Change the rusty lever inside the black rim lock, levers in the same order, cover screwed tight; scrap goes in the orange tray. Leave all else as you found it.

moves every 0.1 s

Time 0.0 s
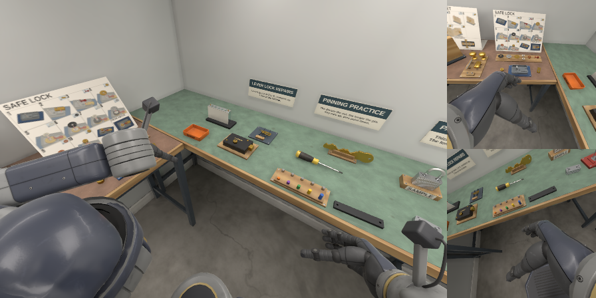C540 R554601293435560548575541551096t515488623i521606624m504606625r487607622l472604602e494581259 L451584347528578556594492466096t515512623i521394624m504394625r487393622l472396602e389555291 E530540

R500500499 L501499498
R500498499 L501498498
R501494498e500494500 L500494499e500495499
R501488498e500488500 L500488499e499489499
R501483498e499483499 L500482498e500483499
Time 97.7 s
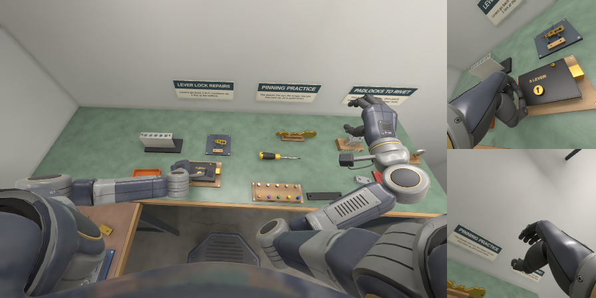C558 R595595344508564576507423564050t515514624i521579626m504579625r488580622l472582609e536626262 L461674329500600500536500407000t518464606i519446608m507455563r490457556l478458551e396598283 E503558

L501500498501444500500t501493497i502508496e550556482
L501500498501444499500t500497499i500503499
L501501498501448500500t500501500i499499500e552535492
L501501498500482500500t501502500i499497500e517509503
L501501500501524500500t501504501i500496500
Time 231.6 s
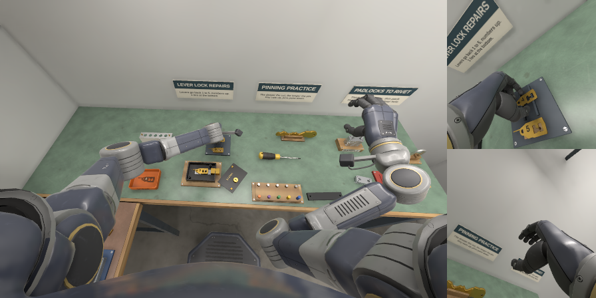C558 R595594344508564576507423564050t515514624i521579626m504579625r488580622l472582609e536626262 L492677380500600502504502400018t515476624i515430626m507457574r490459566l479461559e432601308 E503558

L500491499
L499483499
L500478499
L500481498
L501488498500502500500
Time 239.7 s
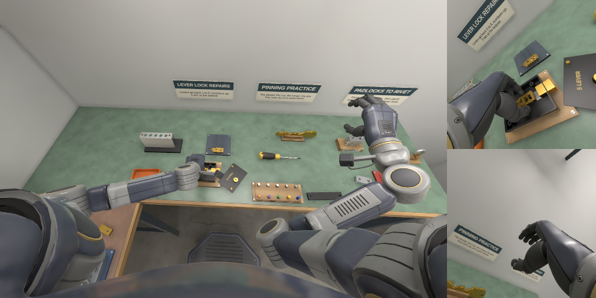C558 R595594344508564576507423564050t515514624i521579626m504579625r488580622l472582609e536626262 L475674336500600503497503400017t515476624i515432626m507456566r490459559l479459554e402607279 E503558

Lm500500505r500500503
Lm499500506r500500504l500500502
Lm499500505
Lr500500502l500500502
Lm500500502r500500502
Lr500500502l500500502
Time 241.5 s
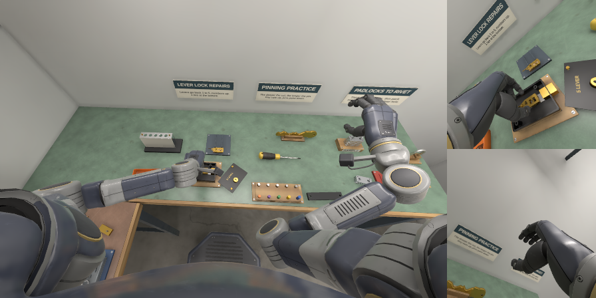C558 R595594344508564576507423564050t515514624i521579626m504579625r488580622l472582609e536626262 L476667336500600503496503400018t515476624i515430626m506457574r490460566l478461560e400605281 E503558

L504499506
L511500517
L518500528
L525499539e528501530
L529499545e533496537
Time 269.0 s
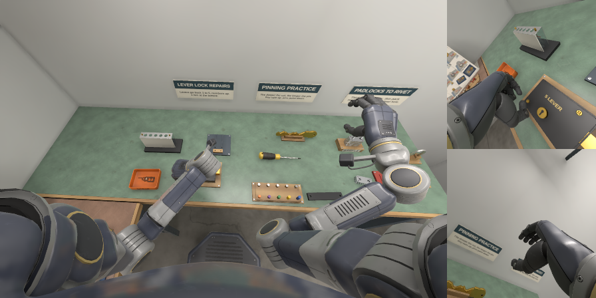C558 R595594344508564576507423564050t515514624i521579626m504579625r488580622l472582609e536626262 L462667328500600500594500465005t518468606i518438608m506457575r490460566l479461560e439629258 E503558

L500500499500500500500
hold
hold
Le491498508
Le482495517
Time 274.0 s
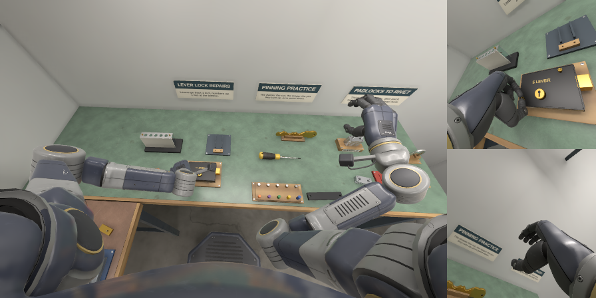C558 R595595344508564576507423564050t515514624i521579626m504579625r488580622l472582609e537627262 L462674329501600500534500406000t517463606i519445608m507456563r490459557l478459552e402591299 E503558

L501501500499556500500e468459493
L501501499499556500500e466476474
L501500499501556500500e474474481
L501500499501556499500
L502501499501556499500
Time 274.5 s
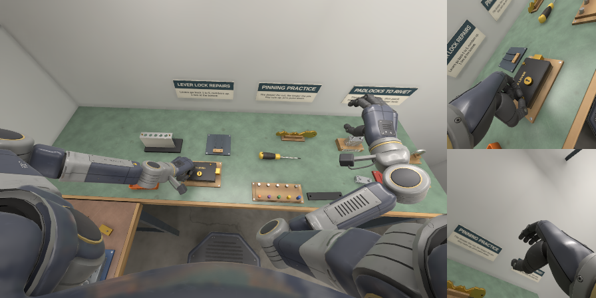C558 R595594344508564576507423564050t515514624i521579626m504579625r488580622l472582609e537627262 L462674329500600500434500424000t517463606i519444608m507455563r490458556l478458551e389570295 E503558

L502500499501556500500
L502500498500556500500
L502501498500556500500e519496521
L502500498500556499500e517511515
L502500498500555500500e516525510
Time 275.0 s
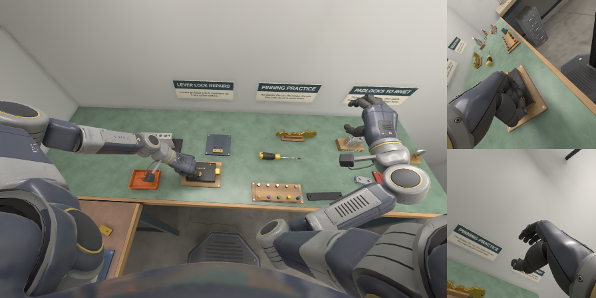C558 R595595344508564576507423564050t515514624i521579626m504579625r488580622l472582609e536627261 L462674329501600500402501520000t517463606i519444608m507455563r490458556l478458551e397564305 E503558

L501501497500555500500e522527513
L500501497500555500500
L500501497500556500500e538515523
L500501497500556501500
L500501497500555500500
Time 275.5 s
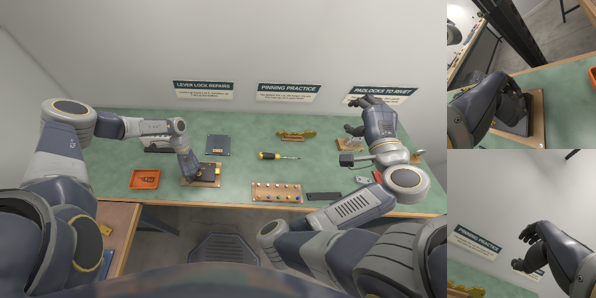C558 R595595344508564576507423564050t515514624i521579626m504579625r488580622l472582609e536627261 L463674328500600500469500595000t517463606i519445608m507455563r490458556l478458551e413573315 E503558

L499501497500556500500e540506516
L499501497501556500500t502494497i502508495r500499500
L499501497501556500500t501498499i501503499e530502509
L499501498500548500500t500501500i500499500r500501500
L499501499500508500500t500502500i499497500r500501500
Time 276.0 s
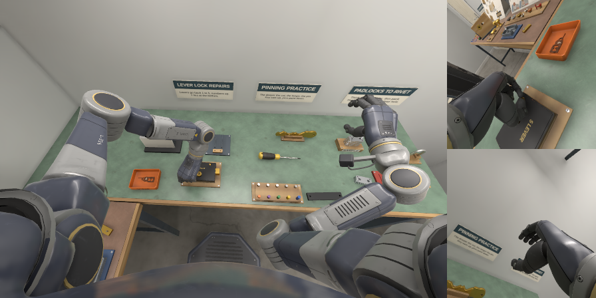C558 R595595344508564576507423564050t515514624i521579626m504579625r488580622l472582609e536627261 L462674328500600500557500582000t517464606i519445608m507455563r490458556l478458551e430573322 E503558

L500501500500467500500t499503500i499495500
L500500500500447500500t500504500i499495500
L500500500500444499500i499496500m500500501
L501500500500444499500t500501501m500501505r500502503l500501501
L501499500500444500500m500502507r500501506l501502505e456511472
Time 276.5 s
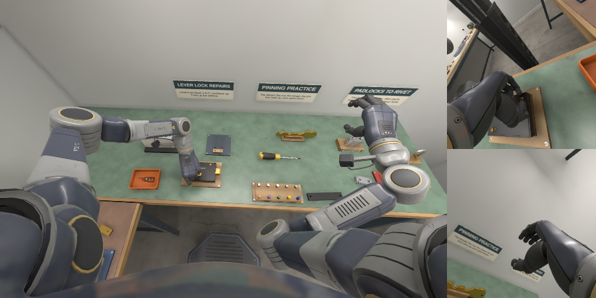C558 R595595344508564576507423564050t515514624i521579626m504579625r488580622l472582609e537627261 L463675328500600500463500593006t517468606i518438608m507456566r490460558l478459552e415577314 E503558

L500499500500445500500m500502508r500501505l500502504
L499499500500445500500m500500506l501501506
L499499500500444500500m500500502r500500502
L499499499500444500500m500499502r500500502l501501504
L499499499500446500500r500500502l500500502
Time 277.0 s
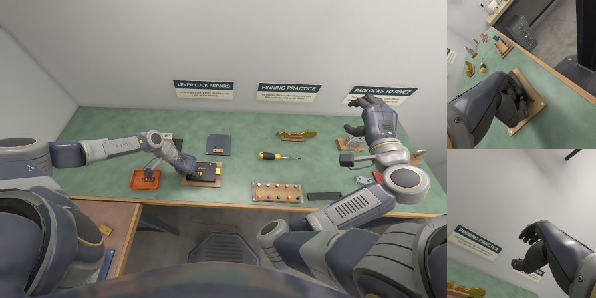C558 R595594344508564576507423564050t515514624i521579626m504579625r488580622l472582609e537627261 L462674329500600499401500514006t517468607i518438608m507457573r490460563l479461559e393579296 E503558

L500499499501449500500r500500502l500500501
L501499500501463499500r500500502
L501499501501480499500
L501500501500489500500i500499500
L501500499500492500500
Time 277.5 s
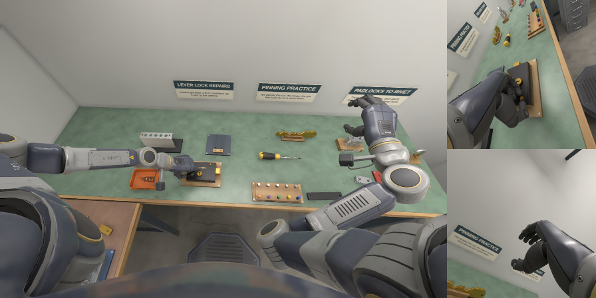C558 R595595344508564576507423564050t515514624i521579626m504579625r488580622l472582609e537627261 L462674329501600500406501465006t517468607i518439608m507456574r490460566l479461560e388571293 E503558

L500500499500492500500
L501500498500491500500
L501499499500491500500
L501499499500492500500
L500499499500491500500e508489512
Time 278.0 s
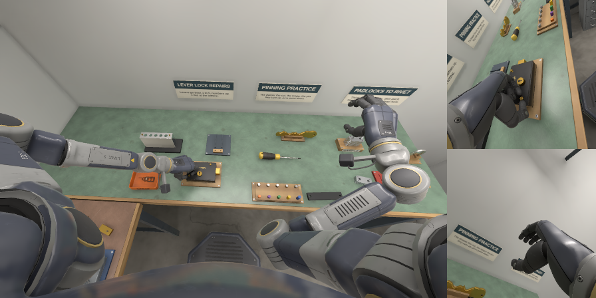C558 R595594344508564576507423564050t515514624i521579626m504579625r488580622l472582609e537627261 L462674329501600500413501450006t517468607i518438608m507456574r490460566l479461560e392564300 E503558

L500499500501491500500e502498503
Re498499504 L499500499500491501500e498504497
L499500498500491501500
L500500499500481500500
L501500499500462499500e498519493
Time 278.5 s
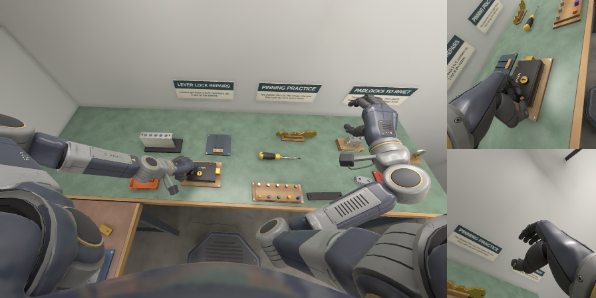C558 R595594344508564576507423564050t515514624i521579626m504579625r488580622l472582609e536626262 L462674329501600500432501427006t517468607i518438608m507456574r490460566l479461560e392565299 E503558

L500499498500449500500e493540478
L499499497500444501500
L500500497499444501500
L500500498500444500500e523563481
L501499499500444500500
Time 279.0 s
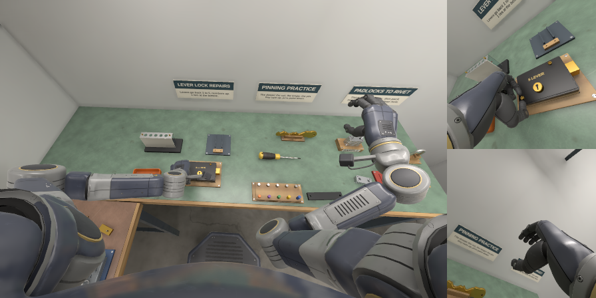C558 R595594344508564576507423564050t515514624i521579626m504579625r488580622l472582609e536626262 L462674328501600500528499404006t517468607i518438608m507456574r490460566l479461560e394593288 E503558

L502499500500444500500e544559484
L501500499500443501500t500495500i500505500
L501500498500443501500e555544487
L500500497500456501500i501505500
L500501497500479501500i501505500
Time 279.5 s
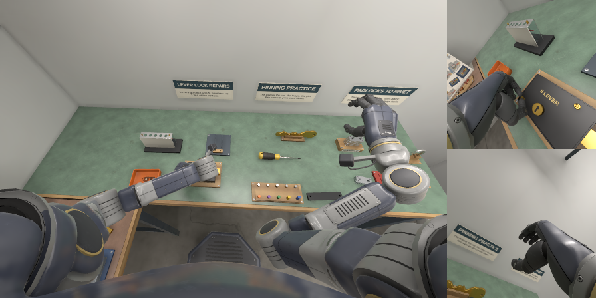C558 R595595344508564576507423564050t515514624i521579626m504579625r488580622l472582609e536626262 L462674328501600499593499464000t517463607i519443608m507456574r490460566l479461560e418618280 E503558

Li500501500
Lt501502499i500502499
Lt501500498i500503497m500500498r500500498l500500498
L500500500501513500500m500500497
L500499501501535500500t500497499i501504499m500500497r500500497l500500497e467480506
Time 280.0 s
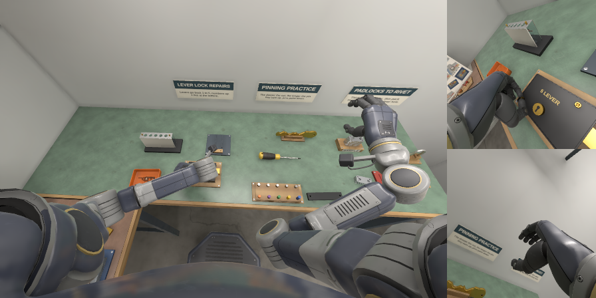C558 R595595344508564576507423564050t515514624i521579626m504579625r488580622l472582609e536626262 L462674328501600500587500451000t518464605i519444607m507456571r490460564l479461558e418618279 E503558

L500499501501550500500m500500497r500499498
L499500499500555500500i501505498r500499498l500499498e450453515
L499500499500556500500t501495498i501506497m500500497r500499498l500499498
L500500499500556500500r500499498e462439518
L500500499500556500500t500494497i501507496m500500498r499499498l500500498
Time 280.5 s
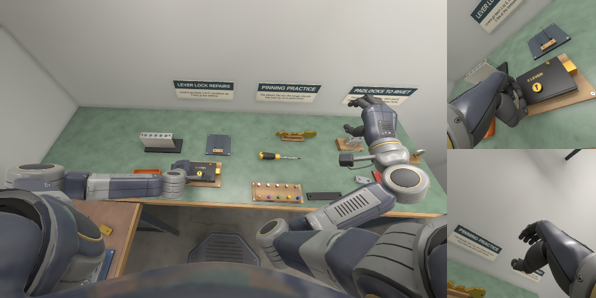C558 R595595344508564576507423564050t515514624i521579626m504579625r488580622l472582609e536627262 L462674329500600500502500400000t518464606i519444608m507456567r490458560l478460555e394592287 E503558

L501501499500556500500i501508496m500500498r499499498l500499498e483439522
L501501499500555500500t500493497m500500498r500499498
L501500499500556500500
L501500499500556499500t500493497i502510495m500499498r500500498l500500499
L501501499500556499500
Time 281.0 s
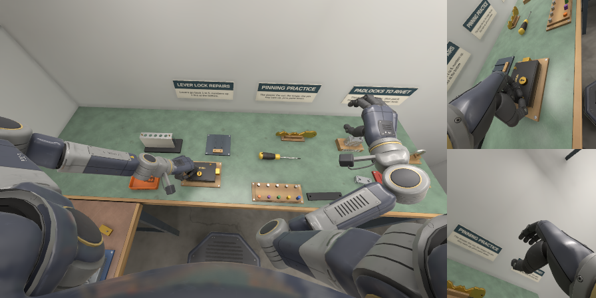C558 R595595344508564576507423564050t515514624i521579626m504579625r488580622l472582609e536626261 L462674329501600500414500448000t518463606i519444608m507455564r490458558l478459552e390565298 E503558

L501501499501556500500
L502501499501556500500m500500499r500499499l501499499e519504519
L503501498501556499500e517520513
L502501498500556500500e518529510
L501501498500556501500e526528515
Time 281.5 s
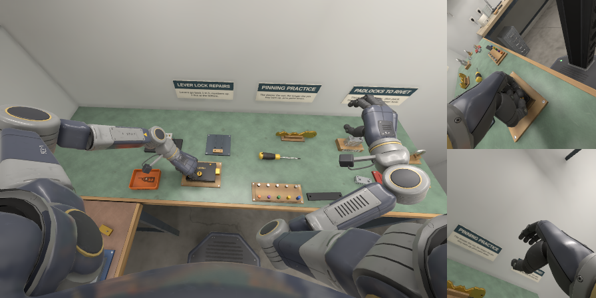C558 R595595344508564576507423564050t515514624i521579626m504579625r488580622l472582609e536627261 L463674328501600500413501549000t517463606i519444608m507455563r490457557l479458551e399568306 E503558

L500501498500556500500
L500501498500556500500
L501501498501556500500e543506523
L501501498501556500500
L501501498500556500500e540504515
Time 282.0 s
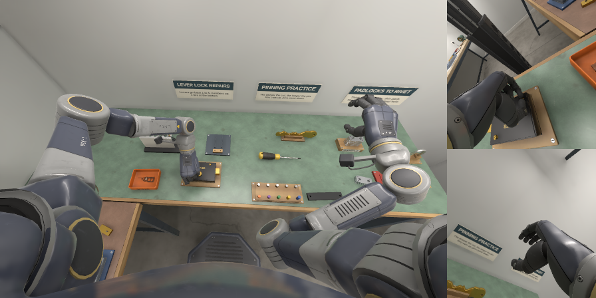C558 R595594344508564576507423564050t515514624i521579626m504579625r488580622l472582609e536627261 L462674328500600500500500600000t517464606i519445608m507455563r490457557l479458551e420572318 E503558

L500501498500556500500t501496498i501505497e535504511
L500501498500555500500t500499500i500499500
L501501498500530500500t500501500i500498500e511506501
L502501499500486500500t500503500i500496500
L501501500501454499500t499504500i499495500
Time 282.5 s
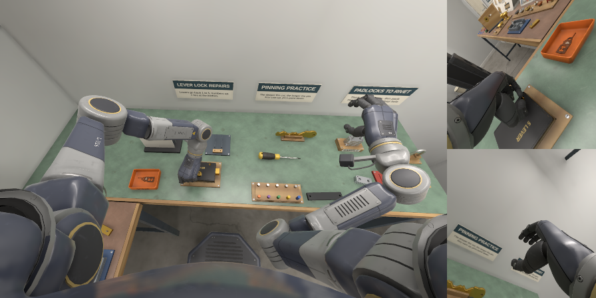C558 R595595344508564576507423564050t515514624i521579626m504579625r488580622l472582609e536627261 L462674328500600500536500593002t517466606i519442608m507455563r490457557l479458551e428575321 E503558

L500501500501444499500t500504500i499494500m500501503r500501502l500501501
L499500500500444500500t500501500i499496500m500501506r500502503l501502505
L500499500499444500500m500500506r500503504l500501503
L501499500500444499500m499500506r500503504l501502503
L500499500500444500500m499500505r500502503l501502503
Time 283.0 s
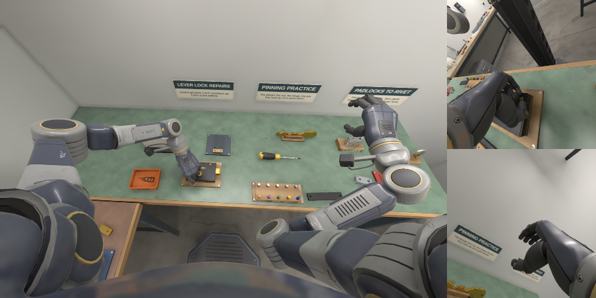C558 R595595344508564576507423564050t515514624i521579626m504579625r488580622l472582609e536627261 L463674328500600500436500577006t517468606i518437608m506456571r490461562l479461556e407580309 E503558

L500499500500444500500m500501503r500500502l500502503
L499499500500445500500m500500502r500500502l500500502
L499500499500445500500r500500502e467499461
L499500500501444500500r500500502l500500501
L500499499501455499500l500500501
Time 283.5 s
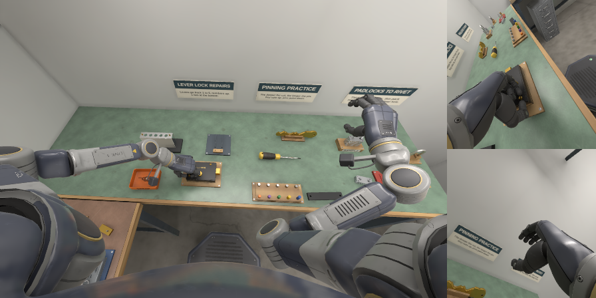C558 R595594344508564576506423564050t515514624i521579626m504579625r488580622l472582609e537627262 L462674329500600500401500485005t517468606i518439607m506456574r490461565l479461559e389578290 E503558

L501498501501473499500r500499501
L502499501500486500500r500499501
L502500501500491500500
L501500499500492500500
L500500498500491500500
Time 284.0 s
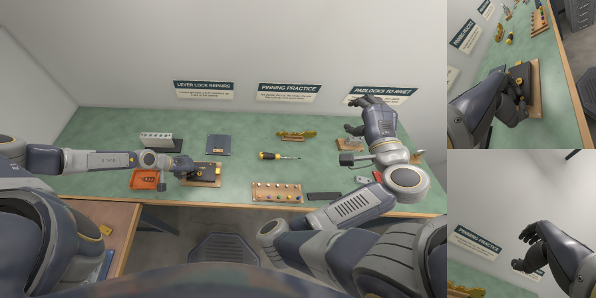C558 R595594344508564576507423564050t515514624i521579626m504579625r488580622l472582609e537626261 L462674329501600500408501460006t517468606i518438608m506456574r490460566l479461559e388571292 E503558

L500500498500491501500
L502499498500491500500
L502499500500491500500e511488516
Re499499502 L500500500500491500500e503497504
L498500499500491501500e499503498
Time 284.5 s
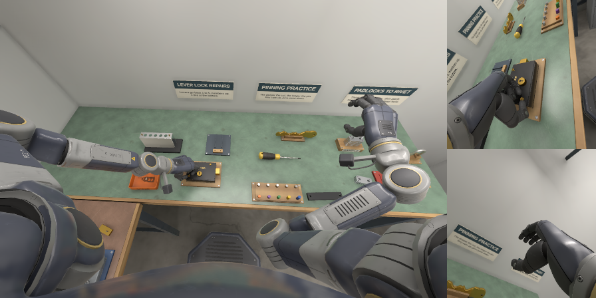C558 R595595344508564576507423564050t515514624i521579626m504579625r488580622l472582609e536626261 L462674329501600500417501445006t517468606i518438608m506456574r490460566l479461559e392563300 E503558

L498500498500491501500
L499499499500483500500
L501500499500465500500e498516494
L501500499500451500500e492542476
L500500497500445500500
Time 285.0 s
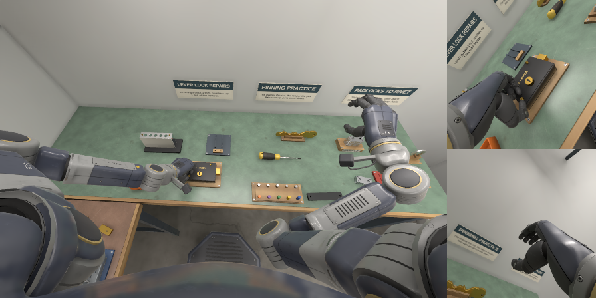C558 R595595344508564576507423564050t515514624i521579626m504579625r488580622l472582609e536626261 L462674329501600500462500407006t517468606i518437608m506456574r490460566l479461559e390572295 E503558

L499499497500444500500
L500499498500444500500
L500499499500444501500e534563481
L501499499500444501500
L502500499500444500500t501495500i501505500e551553485
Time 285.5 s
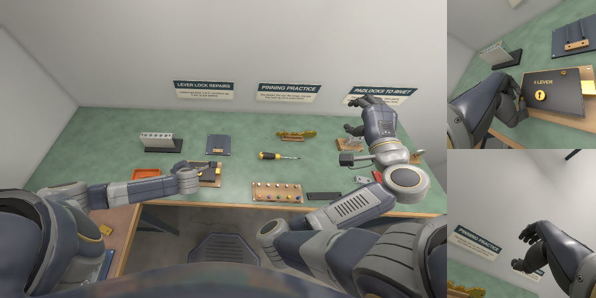C558 R595594344508564576507423564050t515514624i521579626m504579625r488580622l472582609e536626262 L462674328501600500561499421006t517468606i518438608m506456574r490460566l479461559e402606282 E503558

L501500499500444500500
L500500498500452501500i500505500
L500501496500473501500i500505500
Li500505500
Li500501499
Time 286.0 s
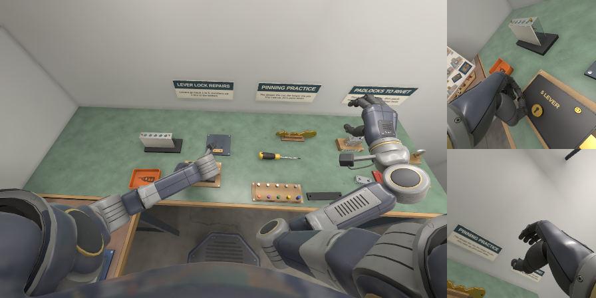C558 R595594344508564576507423564050t515514624i521579626m504579625r488580622l472582609e536626262 L462674328501600500594499465000t518463606i518444609m506456574r490460566l479461559e421620277 E503558

Lt500501499i501503498
L500500500500507500500t500498498i501505497m500500498r500500498l500499498e493495504
L500499501501527500500i501504498m500500497r500500497e473484506
L500499501501545500500t500497499i501505498m500500497r500500497l501499498
L499500500500553500500t500496498i501506497m500500497r500500497l501499498e449459513
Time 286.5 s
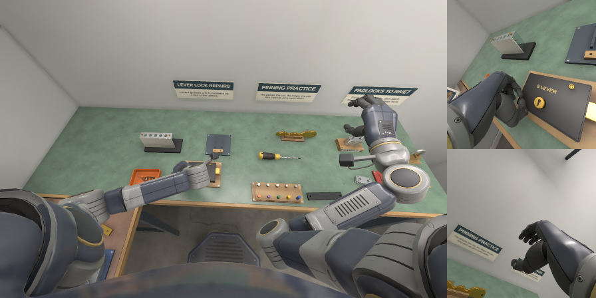C558 R595595344508564576507423564050t515514624i521579626m504579625r488580622l472582609e536626262 L462674329501600500568500426000t518464605i519444608m506456571r490460563l479460557e410614279 E503558

L499500499500555500500m500500497l500500498
L499500499500556500500t501494498i501506497m500500497r500499498l500500498e456441519
L500500499500556500500t500494497i501507496m500500497r500499498l500500498
L500501499500556500500t500493497i501508496r500499498l500499498e477437522
L500501499500556500500m500499498r499499498l500499498
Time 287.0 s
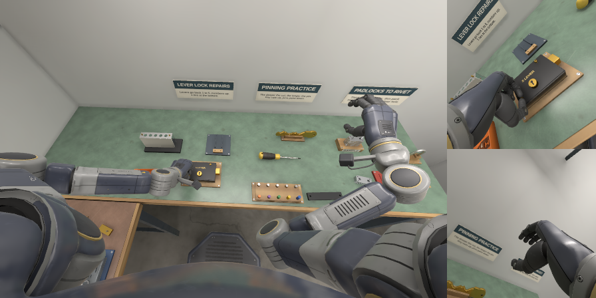C558 R595595344508564576507423564050t515514624i521579626m504579625r488580622l472582609e536627262 L462674329500600500469500405000t518463606i518444608m506456566r490459559l479459554e389583289 E503558

L500501500500556500500t501492496i502509495m500499498r499499498l500499498
L501501500501555499500
L501501500501555499500i502510494m500500498r500499498
L501501499500556500500
L501501499500557500500e522492525
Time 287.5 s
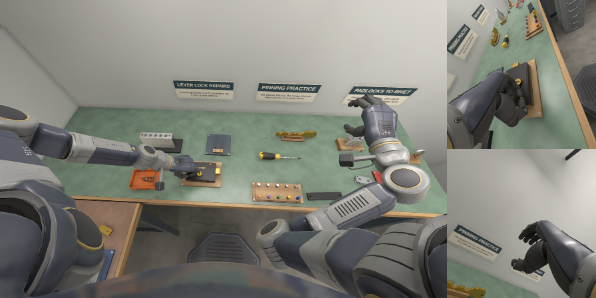C558 R595595344508564576507423564050t515514624i521579626m504579625r488580622l472582609e536626261 L462674329500600500402500480000t518463605i518444608m506455564r490458557l478459552e394562302 E503558

L502500499501557499500e519510517
L502500499501556499500e516525510
L501501498500555500500e521531511
L501501498500555501500e532522519
L501501498501556501500e539515523
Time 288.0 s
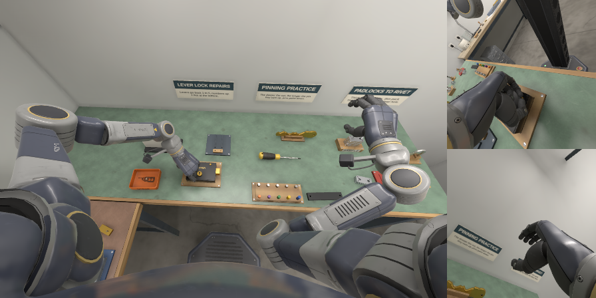C558 R595595344508564576507423564050t515514624i521579626m504579625r488580622l472582609e537627261 L463674328501600500434500575000t517463606i519444608m506455563r490458557l478459552e405571311 E503558

L501501498501556500500
L501501498500556500500
L500501498500556500500e541505517
L500501498500556500500t501494497i501507496l500500499
L500501497501556500500t500498499i500502499l500500499e530503509
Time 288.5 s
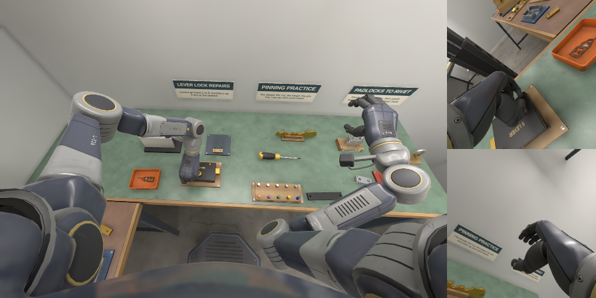C558 R595594344508564576507423564050t515514624i521579626m504579625r488580622l472582609e536627261 L462674328500600500533500594000t517464605i519444608m506455563r490458557l478459551e426573321 E503558

L500500498501545500500t500501500i500499500l500500501
L501500498500504500500t500502500i500497500l500500501
L501501499500464500500t500504501i500496500
L500501500500446500500t500503500i499494500m500501503r500501502l500500501
L500500501500444499500t500502500i499496500m500501504r500501504
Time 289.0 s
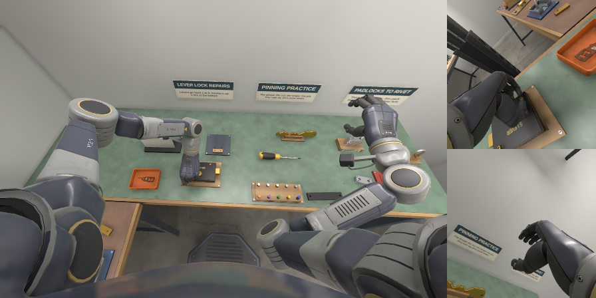C558 R595594344508564576507423564050t515514624i521579626m504579625r488580622l472582609e537627261 L462675328500600500503500600005t518467606i518439608m506456565r490458558l478459552e423576319 E503558

L501499500500444499500t500501500m500500506l501502505
L501499500500444500500m500500506r500500504l501501503e456510472
L500499499500444500500m500500506r500500503l500500503
L500499500500445500500m500500502l500500502
L499499500500445500500m500500502r500500502
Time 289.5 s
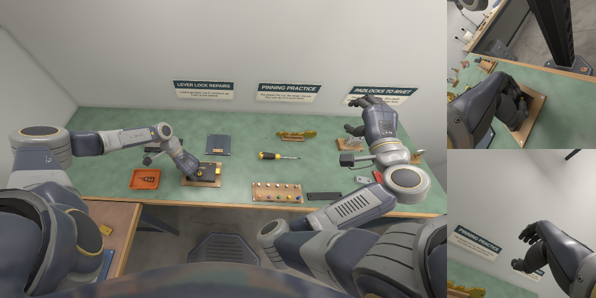C558 R595594344508564576507423564050t515514624i521579626m504579625r488580622l472582609e537627261 L463674329500600500415500552006t517468606i518438608m506457572r490459563l478460557e400579303 E503558

L499500499500445500500r500500502
L499500499500445500500m500500502l501500501
L499499500501449499500r500501501
L500498501501465499500r500501501l500500501
L502499501500482500500l500501501
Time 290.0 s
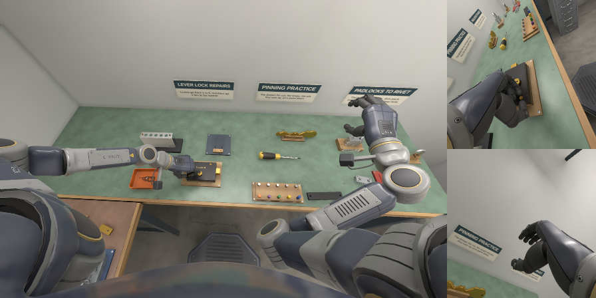C558 R595594344508564576507423564050t515514624i521579626m504579625r488580622l472582609e537627262 L462674329501600500404501471005t517468606i518438608m506457574r490459565l478460559e388573292 E503558

L502500500500490500500
L501500499500492500500r500500501
L500500499500491501500
L501500499500491501500
L501499499501492500500
